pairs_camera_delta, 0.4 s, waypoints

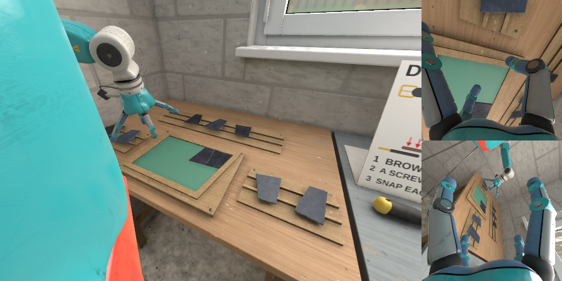R 262 92 53, -84 -25 49, 51 -69 52, 126, tips 0 -73 123, 72 0 123, 0 72 123, -72 0 123. L -186 -39 475, 4 68 74, -59 -58 56, 60, tips 0 37 123, 96 0 108, 0 -37 123, -96 0 108. Base. Head 54 34. Camera 312, 0 -82 -57

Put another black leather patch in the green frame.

R: position x=+0 y=+0 z=+0 rotation rx=+0.0 ry=+0.1 rz=+0.0 | L: position x=-81 y=-8 z=+30 rotation rx=-2.5 ry=-20.6 rz=-21.3 grip=+1 thumb thumb_x=+0 thumb_y=+0 thumb_z=+0 index index_x=+0 index_y=+0 index_z=+0 middle middle_x=+0 middle_y=+0 middle_z=+0 ring ring_x=+0 ring_y=+0 ring_z=+0 | base forward=+0 left=+0 turn_left=+0.0
